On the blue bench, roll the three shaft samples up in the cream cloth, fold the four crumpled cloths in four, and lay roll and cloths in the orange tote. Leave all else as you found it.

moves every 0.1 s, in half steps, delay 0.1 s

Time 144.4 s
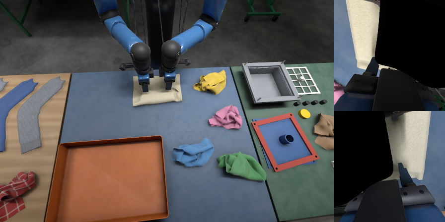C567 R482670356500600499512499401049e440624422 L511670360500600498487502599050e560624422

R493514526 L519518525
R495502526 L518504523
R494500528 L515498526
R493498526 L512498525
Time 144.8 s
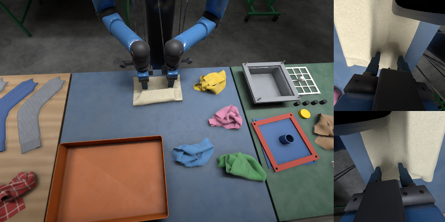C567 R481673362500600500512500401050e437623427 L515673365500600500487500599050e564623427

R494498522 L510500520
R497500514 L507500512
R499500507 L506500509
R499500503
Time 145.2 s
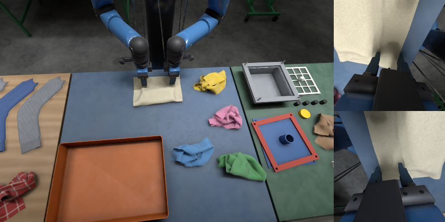C567 R480673366500600500512500401050e434622430 L517673369500600500487500599050e568622430

hold
hold
hold
R501494497 L499494496
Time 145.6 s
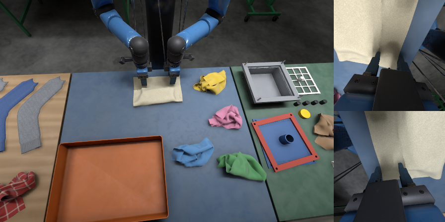C567 R480673366500600500512500401050e433622431 L517673370500600500487500599050e568622431

R501490493 L499490492
R503482486 L496482484
R505476481500500500492 L494478479500500500492
R507478469 L492478469
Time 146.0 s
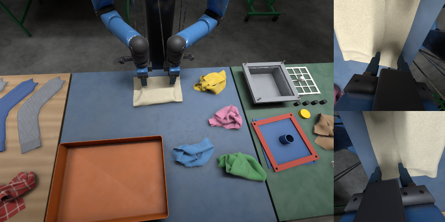C567 R480670364500600500512500401050e435623429 L516670367500600500487500599050e567622430

R508482456500500500481 L491480456500500500481
R510488449 L491488450
R510494449501500502473 L492494447500500500470
R510496449 L492496447
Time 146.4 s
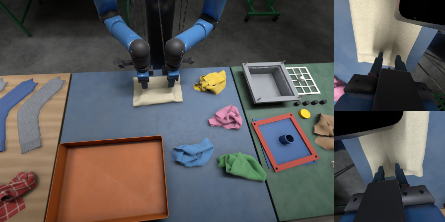C567 R482667354500600500512500401025e440624422 L515667358500600500487500599029e560624423

R510496451500500500494 L493498449499500498493
R507502458 L494502457
R505510470 L494508470
R503512486 L497512486
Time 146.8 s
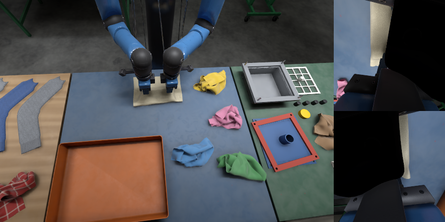C567 R484667344500600500512500401014e446625412 L513667347500600500487500599015e554625414

R500510496 L499512496
R500508500 L500508500
hold
R501502502 L500502500
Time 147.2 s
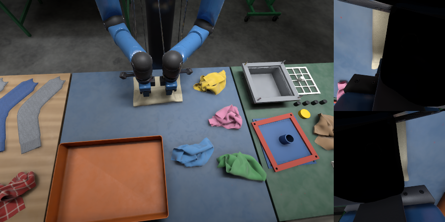C567 R484669343500600500512500401014e446625412 L513669346500600500487500599015e553625413

R500504500 L500504500
hold
hold
L500500500
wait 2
R500502500 L500500500
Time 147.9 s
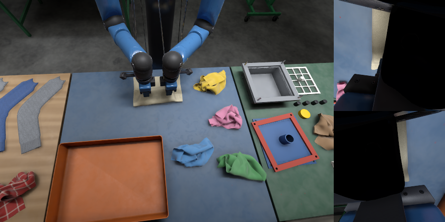C567 R484670343500600500512500401014e446625412 L513670346500600500487500599015e554625414

R500504500 L500502500
hold
hold
hold
R500498506 L500498504
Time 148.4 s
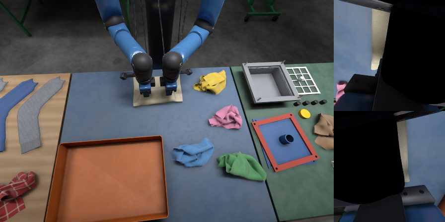C567 R484670343500600500512500401014e446625412 L513670346500600500487500599015e554625414

R500498511497500499503 L500496511498500501503
R499496518493500499500 L501496519496500500500
R500494526491498499504 L500494528493500499504
R500494537490498497500 L498492538489500500500
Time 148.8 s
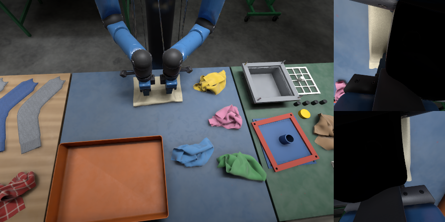C567 R484670346500600497512497401018e445625415 L513670349501600498487502599019e555625416

R496496543488500498500 L498494544487500499500
R494500545487500499500 L496500545487500499500
R495506541487500499500 L496506543487500499500
R496514527491500499500 L497514529491500499500
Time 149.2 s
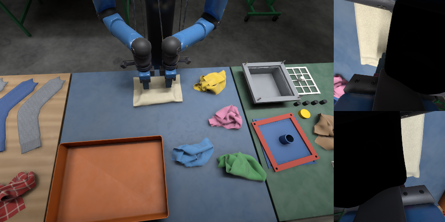C567 R483669356501599486513486402018e435623428 L512669360502599486487514598019e565623425

R498522512 L499522513
R501522502499500498500 L499522503500500500500
R500516500 L500516500
R500510500 L500510500
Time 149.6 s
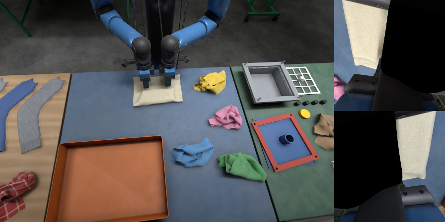C567 R483673358502599484513484402018e433622430 L512673361502599485487515598019e567623427

R500506500 L501506502
R500504500 L501504502
R500504500 L500506500
hold
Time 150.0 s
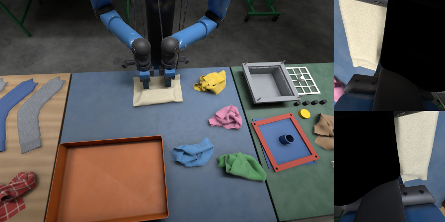C567 R483675358502599484513484402018e433622430 L512675362502599485487515598019e567623427

R500502500
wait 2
R500502500500500500507 L499502498500500500507
R499502498500500500512 L499502498500500500512
R500502496 L501502497
R500502496503500501517 L500502496502500499516
R500504496 L500502494503500501500
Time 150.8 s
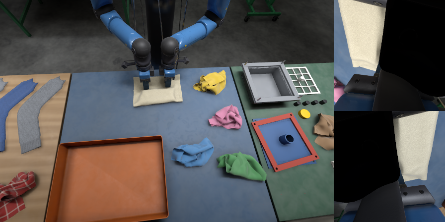C567 R483675357502599484513484402029e433622430 L512675361502599485487515598019e567623427

R500504496503500501505 L501502493503500501509
R500504496502500499500 L501502493502500499500
R500504494502500499505 L502504495502500499505
R500504494503500501500 L501502493503500501500
